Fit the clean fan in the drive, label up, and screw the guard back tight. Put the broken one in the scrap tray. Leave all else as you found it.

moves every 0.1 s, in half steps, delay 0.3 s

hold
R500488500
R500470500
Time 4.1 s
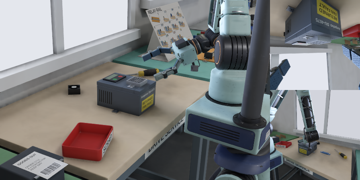C521 R517609586410540482528520406138e578498571

R499458498
R500456500
R500466500
hold
R500498500
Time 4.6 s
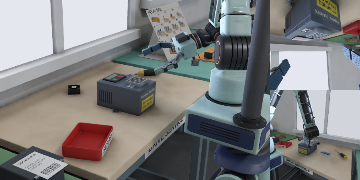C521 R517603586410541482528520406138e578494565

hold
hold
B500499500
B499495501
B499489501
B498483502
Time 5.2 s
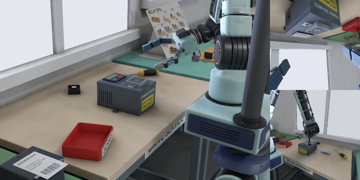C521 R517600586410540482528520406138e578492560

B497479503
B497475503
B497471503
B497468504
B496466504
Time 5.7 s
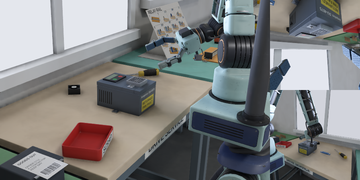C521 R521600591411540481529520406138e582492565

B496464504
B496464505
B496465505
B496466504
B496468504
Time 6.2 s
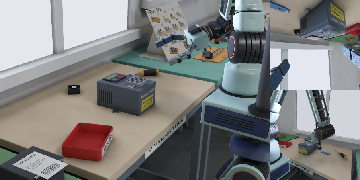C521 R531600604411540480530520407138e593492579

B496470504
B497474503
B497478502
B498482502
B499487502
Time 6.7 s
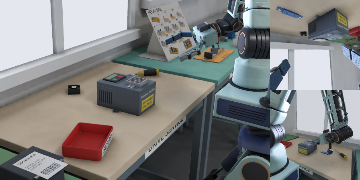C521 R542600617411540478532520407138e604492593

B499493501
hold
hold
hold
hold
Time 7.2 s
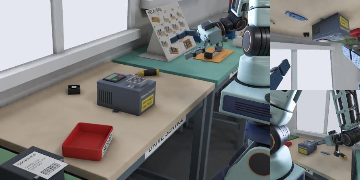C521 R547600624411540478532520408138e610492600

hold
hold
R500502500499498498500
R499508503495494494500
R497516508492490486500
R498524514489488481500
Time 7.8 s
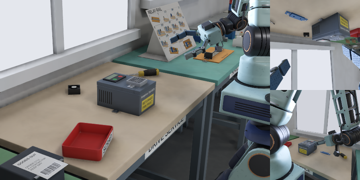C521 R547600623411540478532520408138e610492600

R500528520488486474500
R500534529490486467500
R498538540491486460500e478514523
R496540554495490456500e474518525
R494540569501494453500e467518524
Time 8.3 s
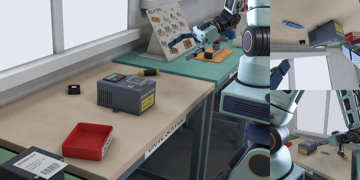C521 R547604626421550466543507410138e606494604

R486534581506500451500e462520522
R478528593514504452500e461520520
R472520598520508458500e461520515
R465510602525514462500e462518513
R459500598526516471500e463518510
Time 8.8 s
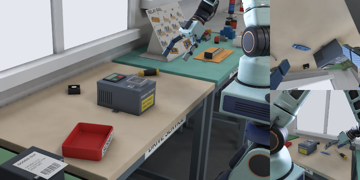C521 R545615643451577459548484414138e598500611

R453492591527516477500e464516508
R455488580525516482500e469514505
R461488564521514488500e477512502
R470488546517510494500e482508499
R480490529512506497500e490502498
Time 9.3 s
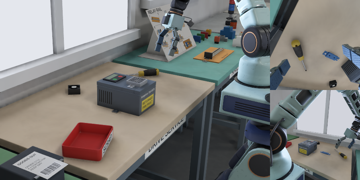C521 R535617670476595480533489406138e587506616

R491496513506504499500
R497500503
hold
hold
R499504498500500500460
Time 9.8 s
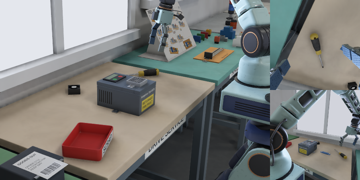C521 R528614681481598495525499403138e583508617

R494522496500500500460
R488544492500500500460
R482560490500500500460
R482564490500498500460
R486554493501498502460
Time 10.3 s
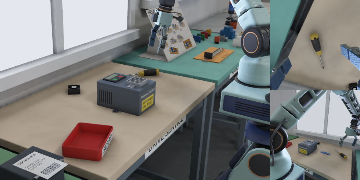C521 R527617681481598495525500403127e582509617

R491540495501500502473
R497522497
hold
hold
hold
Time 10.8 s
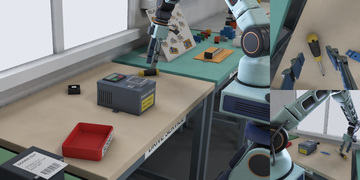C521 R523631679480598495525500403065e578514621

hold
R492518497500500500485
R487536495
R488540499
R496532500
R500518500
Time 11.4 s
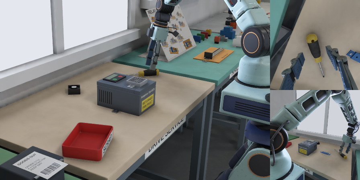C521 R522634678480598495525500403061e577515621

hold
hold
R500500500500500500494
R500504500
R500506500
R500508500
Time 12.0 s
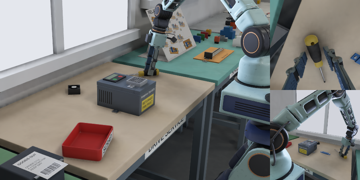C521 R521640678480598495525500403050e575519624

R500510500
R500510500
R500510500
R500510500
R500500500
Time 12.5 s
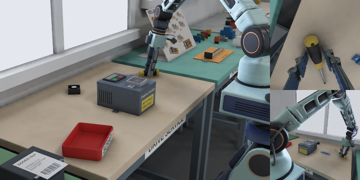C521 R521642678480598495525500403044e575520624

hold
hold
hold
hold
hold
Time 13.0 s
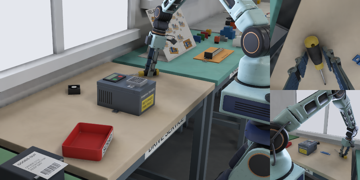C521 R521642678480598495525500403044e575520624

R499500498500500500482
hold
R500498500
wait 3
R500500500
R500500500500500500490
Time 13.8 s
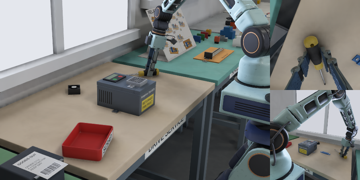C521 R521642678480598495525500403032e575520624

hold
hold
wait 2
R500480500
R501458497
R503442483505494496500
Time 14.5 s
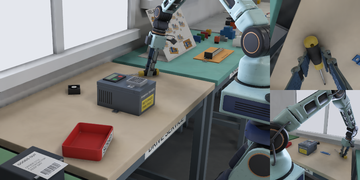C521 R521642678481598495525500403032e575520624

R506436469511488491500
R508434444519478485500
R512436424525468478500
R515438408529460472500
R516442399531458466500
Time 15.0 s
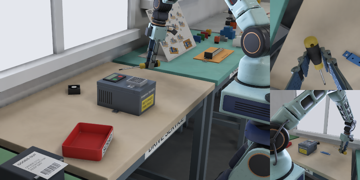C521 R522629673485599500532505405032e575512617

R518444395531458462500
R517444396528458459500
R516446399523460459500
R513450402521464460500
R505462414516474467500
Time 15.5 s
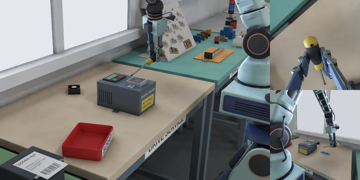C521 R526613647508596527567514428032e576495586

R494474424511482475500
R485486439501490488500
R479492448493496499500
R475488454482498508500
R476480456473500514500
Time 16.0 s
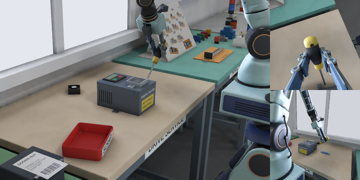C521 R527602623525585546586502450032e578491570

R474472452463500519500
R471468451456500524500
R471470451454500525500
R471476451458500523500
R474484457463500521500
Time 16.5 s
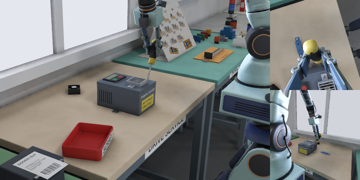C521 R521597610515596525587500450031e583489569

R480488465472500517500
R489492481483500510500
hold
hold
hold
